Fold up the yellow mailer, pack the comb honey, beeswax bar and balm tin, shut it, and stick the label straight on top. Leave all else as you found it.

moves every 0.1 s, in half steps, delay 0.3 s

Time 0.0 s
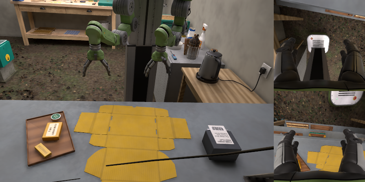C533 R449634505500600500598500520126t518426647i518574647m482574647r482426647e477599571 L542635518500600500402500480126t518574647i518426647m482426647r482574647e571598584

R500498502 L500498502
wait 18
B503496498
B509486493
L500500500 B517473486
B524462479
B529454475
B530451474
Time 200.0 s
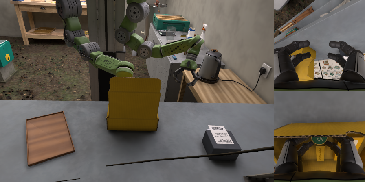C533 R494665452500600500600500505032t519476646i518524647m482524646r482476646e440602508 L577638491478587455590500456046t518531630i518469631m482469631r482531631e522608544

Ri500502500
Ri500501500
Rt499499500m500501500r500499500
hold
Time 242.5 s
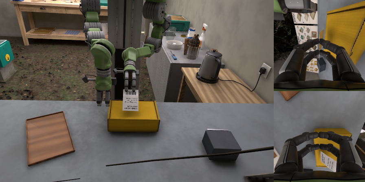C533 R472634428500600493494507600000t518492630i518505630m482507630r482493630e451585505 L501628452506537407498593537000t518505646i518494647m482495646r482506645e537610577

R601522510 L500538498
R593526510 L500528500
R569534512r500502499 L498518502
R539538512e516498499 L498508502e498516498
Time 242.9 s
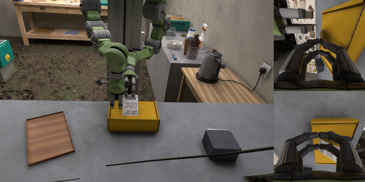C533 R489638429500600494494506600000t518492630i518505630m482506630r482494630e458583504 L501636451506537407498593537000t518505646i518494647m482495646r482506645e536612576

R515542509
R500540508
R496530504m500498499
R496526504
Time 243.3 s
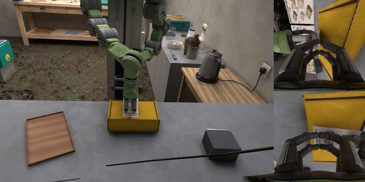C533 R502645430500600494494506600000t518492630i518505630m482506630r482494630e466579503 L501640451506537407498593537000t518505646i518494647m482495646r482506645e536614576

R498528504t500501499m500499499
R496530504
R496532506t500505497i500492496m500493496r500509495 Li500521489m500519489
R496534508t500511494i500485490m500486491r500517489
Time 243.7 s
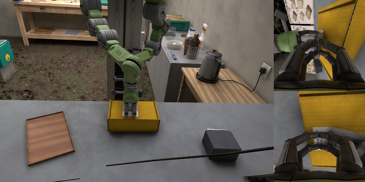C533 R502650431501600493494507600000t518492630i518504630m482505629r482493630e467581503 L501640451506537407498593537000t518505646i518494647m482495646r482506645e536615576

Rt500514491i500481486m500481487r500522485
hold
Rm500480487
Rt500513492
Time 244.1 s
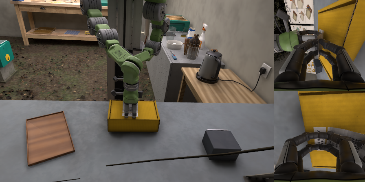C533 R502651430501600493494507600000t518493629i518503629m482504628r482494629e467580502 L501640451506537407498593537000t519505646i518494647m482495646r482506645e536615576

Rr500522486 L500500500500500500500
Ri500481486m500480486
Rr500522485
Ri500480486m500479486r500523485
Lt500490496i500516493m500514493r500490496
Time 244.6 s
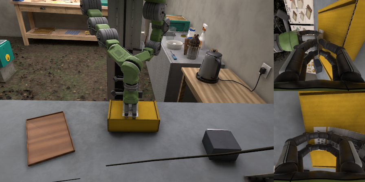C533 R502651430501600493494507600000t518493629i518503629m482504629r482494629e467580502 L501640451506537407498593537000t519505646i518494647m482495646r482506645e536615576

Lt500497499i500505498m500504498r500497499
Rt500514492 Lt500501500i500499500m500499500r500501500
Lt500502500i500498500m500498500r500502500
hold
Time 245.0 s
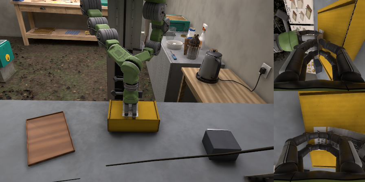C533 R502651430501600493494507600000t518493629i518503629m482504629r482494630e467580502 L501640451506537407498593537000t519505646i518493647m482495646r482506645e536615576

Lt500501499i500498499m500498499r500502499
Lt500505499i500494499m500494500r500506500
Lt500507499m500493500r500507500
Lt500506500r500507501
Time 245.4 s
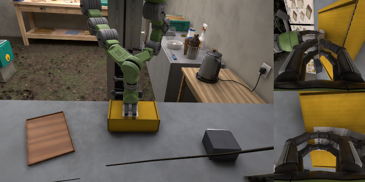C533 R502651430501600493494507600000t518493629i518503629m482504629r482494630e467581503 L501640451506537407498593537001t519508647i518491648m482493647r482509646e536615575

Lt500504500r500506501
Lr500505501
Lt500497499i500505499m500505499r500497499
Lt500491497i500512496m500512496r500488496
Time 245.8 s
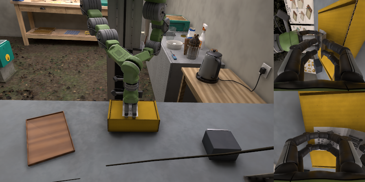C533 R502651430501600492494508600000t518493629i518503629m482504629r482494630e467581503 L501640451506537407498593537013t519515646i518486647m482487646r482515646e536615576

Lt500486495i500518492m500518492r500481493
Li500515493
L498498502t500494498i500507497m500506498r500490497
L498496504t500497500i500503500m500502500r500495499
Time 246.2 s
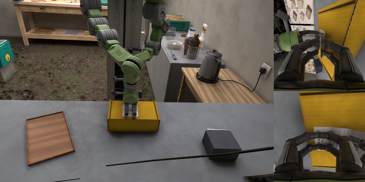C533 R502651430501600492494508600000t518493629i518503629m482504629r482494630e467581503 L501640451506537407498593537003t519512645i518493644m482493644r482512645e536615576

L498496508t500499500i500499501m500499501r500498500
L499496514t500501500i500498501m500498501r500500499
Rt500513491 L499496518i500497501m500496502r500500499
L497496520t500499499i500496501r500500499
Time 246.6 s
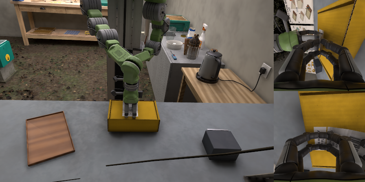C533 R502651430501600493494507600000t518493629i518503629m482504629r482494630e467581503 L501640452506537407498593537000t519511645i518496644m482496644r482510645e536615576

Re500514506 L497498522i500496501m500496501e513508513
L498496526t500496498r500497498e513508515
Re500512502 L498496528t500496499i500497501m500497501e515506515
R493532508 L498496528t500497499
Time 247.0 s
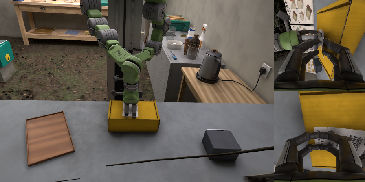C533 R503651430501600493494507600000t518494629i518503629m482505629r482494630e467581503 L501640454506537407498593537008t518517648i518493645m482492645r482517648e537615577

Rt500513492r500522485 L496494536
L497494544r500497498
L497492552
L499492552t500499499i500496500m500496500r500494497
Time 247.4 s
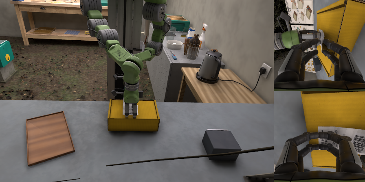C533 R503651430501600492494508600000t518494629i518504629m482505629r482495629e467581503 L501640458506537407498593537011t518517648i518490646m482489646r482518648e539616579

L496494538i500496501
Rt500512492i500481486m500479486r500521485 L497498520r500499500
Rt500508495i500486491m500485491r500516490
Rt500504498i500492496m500491495r500510495 L498502500
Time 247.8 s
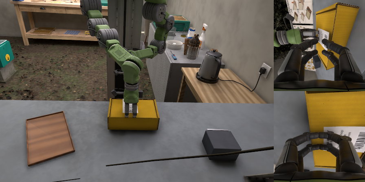C533 R503651430501600492494508600000t518494629i518503629m482505629r482495629e467580503 L500638468505537407498593537010t518514646i518488646m482487646r482515646e546614584

Rt500499500i500499500m500497499r500503499 L498502498
Rt500498500i500501500m500499500r500502499
Rt500505497i500492495m500490495r500510494
Rt500511494i500485490m500483490r500518489
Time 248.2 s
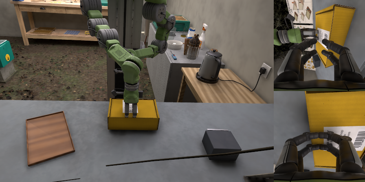C533 R503651430501600492494508600000t518493629i518503628m482505629r482495629e467581503 L500638470506537407498593537012t518514646i518486647m482485646r482515646e548614585

Rt500513493i500482488m500480488r500521487 L498502496
Rt500513493 L498502494
Ri500481488m500480487r500521487 L498502494
hold
Ri500481487m500479487r500522486
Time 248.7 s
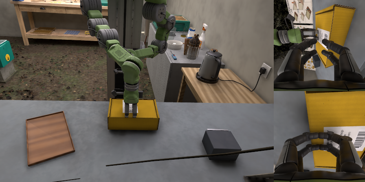C533 R503651430501600492494508600000t518493628i518503628m482505628r482494628e467581503 L500638470506537407498593537012t518514646i518486647m482485646r482515646e548614585

Rt500513493
R492528506i500480487 L502502500t500505500i500495499m500495500r500505500
R492522506 L508502505500494500500t500511500i500489499m500490500r500510500
R493512508t500510494i500484490m500483490r500518489 L519500515500488500500t500515500i500485500m500485500r500515500e510508501
R493500510t500506497i500490494m500489494r500512494 L534500524500480500500t500517500i500482500m500483500r500518500
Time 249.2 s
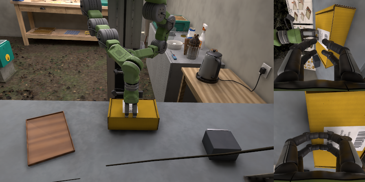C533 R503651430501600492494508600000t518493628i518504628m482505628r482494629e467580503 L500638469506537407498593537012t518514646i518486647m482485646r482515646e547614584

R491490517t500501499i500497498m500495498r500506498 L544500535500472500500t500513500i500485500m500485500r500515500
R494486528t500499500i500500499m500499500r500502499 L551498543500468498500t500508500i500491500m500491500
R494488536t500499500i500500499m500499499 L555498547500466498500
R494496540 L557498545498466500500
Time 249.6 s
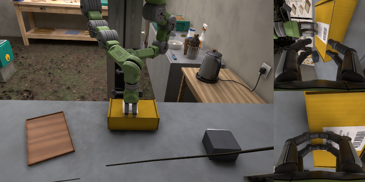C533 R503651431500600493494507600000t518493629i518503629m482505629r482494630e467582504 L504639472513537408494593537043t518530646i518471646m482471646r482529647e549615585

R496504534 L555500543498464500500
R497514524 L555502543500464498500
R499520510i500499500 L555500541502466498500
R498516498 L552500539500466500500
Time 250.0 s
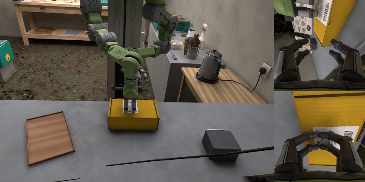C533 R502649438500600493494507600000t518491630i518505629m482506630r482494630e465587510 L518638482536537414485593534059t518538646i518463646m482463646r482538646e554614586

R498516492t500503499i500497499m500496499r500504498 L546500533500470500500
R497516486t500508495i500488493m500487493r500512492 L534500524500478500500
R497514482t500513492i500482487m500480487r500519486 L519500513500486500500
R499514484t500513492i500481487m500479487r500521486 L508502504
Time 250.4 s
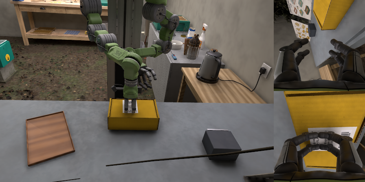C533 R502651440501600493494507600000t518491629i518505629m482506629r482494629e464589512 L530638491555537425477593529059t518538646i518463646m482462646r482538646e556613586

R497514488
Ri500480487m500479487
Le496550496
Rt500512492m500478486
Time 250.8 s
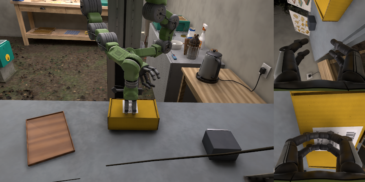C533 R502651436500600493494507600000t518494628i518504628m482506628r482495629e465587509 L534638494561537430475593527059t518538646i518463646m482462646r482538646e555613586

Rt500513492i500479486r500521486
hold
R494514504
R495514512t500509494i500484489m500482489r500517489
R493512524t500505496i500490493m500488493r500511493
R492512537t500501499i500496498m500495498r500505497
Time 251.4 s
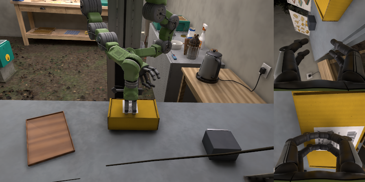C533 R502651436501600493494507600000t518494629i518504629m482506629r482495629e465586508 L534638494561537430475593527059t518538646i518463646m482462646r482538646e555613586

R493512545t500499500i500500499m500498500r500502499
R495510548t500501499i500498499m500496499r500505498
R495512548t500508495i500489493m500488493r500514492
R495512546t500513492i500482487m500481487r500521486
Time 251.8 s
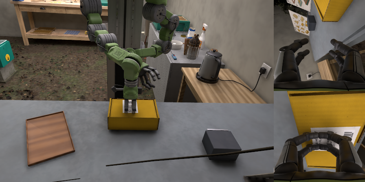C533 R502651439501600492495508600000t518492629i518503629m482505629r482494629e464590512 L534639493561537430475593528059t518538646i518463646m482462646r482538646e555613586

R495510546t500514491i500481486m500480486r500522485
R495510546r500522485
R495508544
R494504540m500480486r500522485
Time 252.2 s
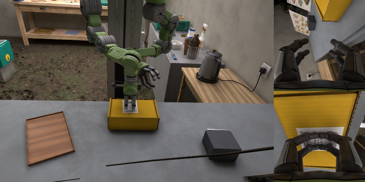C533 R501651448501600492495508600000t518493629i518503629m482504629r482494629e462595520 L534638493561537430475593527059t518538646i518463646m482462646r482538646e555613586

R496492530t500513492i500480486m500479486r500523485
R497484520
R497478510m500479485
R498484504t500511492i500482486m500480485r500520485
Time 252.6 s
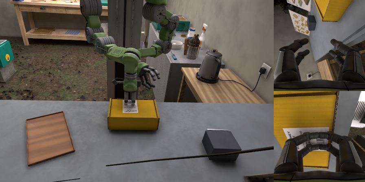C533 R501651456501600492494508600000t518494629i518504629m482504629r482494629e460598526 L534638493561537430475593527059t518538646i518463646m482462646r482538646e555613586

Rt500507495i500487491m500486490r500515490
R498496502t500503498i500493496m500492495r500508495
Rt500498500i500500499m500499499r500502499
Rr500501498
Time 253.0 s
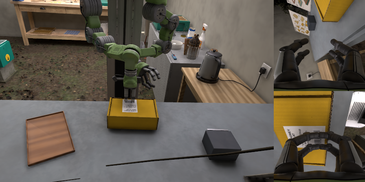C533 R500648459500600493494507600000t518494629i518504629m482505630r482495630e459597528 L534638493561537430475593527059t518538646i518463646m482462646r482538646e555613586

R496496502t500498500i500502500m500500499r500500499e498490502 Le498486498
R490488501t500491501i500511502m500510500r500491500
R480478499t500481501i500523502m500522501r500479501
R464470500t500478500i500526501m500526500r500475500
R448460499t500486500m500518500
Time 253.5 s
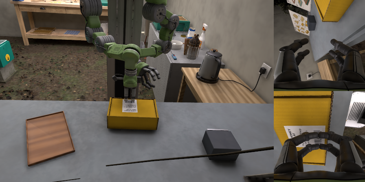C533 R500648459500600493494507600000t518491630i518505629m482506630r482493631e459596528 L534638493561537430475593527059t518538646i518463646m482462646r482538646e555612586

R434466498i500509499r500491499
R426474497500500500500
R420478497m500501500
R420480497t500501500i500499500m500499500r500501500
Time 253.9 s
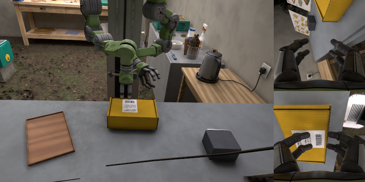C533 R493641459500600493494507600045t518469631i518530631m482530631r482470631e456594529 L534638493561537430475593527059t518538646i518463646m482462646r482538646e555611586

R420482497
R420482497
R424482499t500501500i500499500m500499500r500501500
R434484500
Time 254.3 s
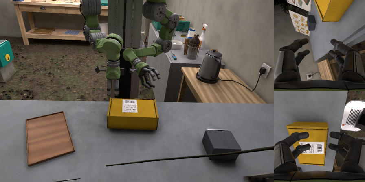C533 R479637458501600492494508600049t518467631i518533631m482533631r482467631e448594531 L534638493561537430475593527059t518538646i518463646m482462646r482538646e555611586

R454488499
R472492500
R488496501
hold
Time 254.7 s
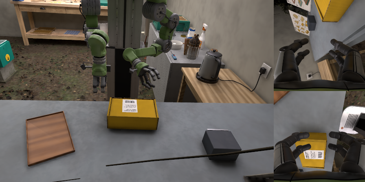C533 R462633457501600493494507600046t518469631i518531631m482531631r482468631e442593533 L534638493561537430475593527059t518538646i518463646m482462646r482538646e555611586

hold
hold
hold
hold
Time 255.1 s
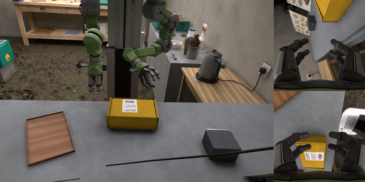C533 R458632456501600493494507600046t518469631i518531631m482531631r482469631e441593533 L534638493561537430475593527059t518538646i518463646m482462646r482538646e555611586

R498500502
hold
hold
hold
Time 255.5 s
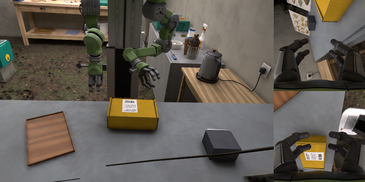C533 R458632457500600493494507600046t518469631i518531631m482531631r482469631e441593533 L534638493561537430475593527059t518538646i518463646m482462646r482538646e555611586

hold
hold
hold
hold
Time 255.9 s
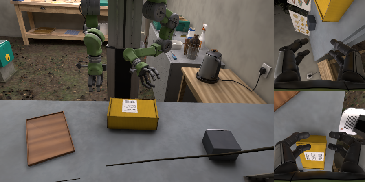C533 R458632457500600493494507600046t518469631i518531631m482531631r482469631e441593533 L534638493561537430475593527059t518538646i518463646m482462646r482538646e555611586

done
